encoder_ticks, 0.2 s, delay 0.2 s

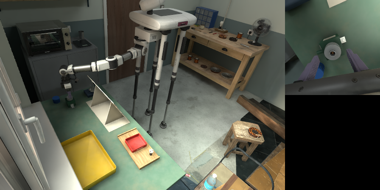R joints -16 88 98 46 86 83 161, 921 -82 115, -1 0 -100, 19 98 0, 70. Torso joints 657. Base. Camera 1295 1165 1039, -56 -57 -59, -75 65 9
1866,3050,3162,2572,3025,2996,3878,70,657,0,0,2048

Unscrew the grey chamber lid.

1876,3019,3173,2551,3036,2967,3887,59,657,0,0,2048
